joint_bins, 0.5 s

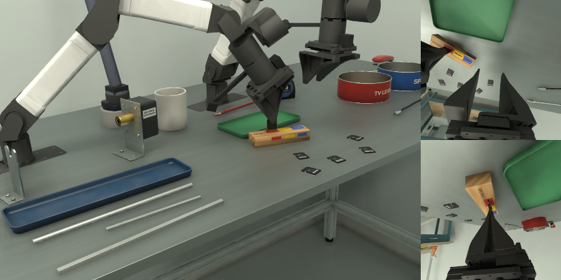R joints 53 47 57 41 84 -9, 391 162 906, 25 51 -82, -90 44 0, 1. L joints -1 27 70 85 87 -5, 400 299 977, -3 -5 -100, 8 100 -5, 45. Camera 1061 -620 1256, -70 62 -36, 67 74 -4

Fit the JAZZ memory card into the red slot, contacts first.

128 129 132 123 128 128 0 128 128 128 128 128 128 153
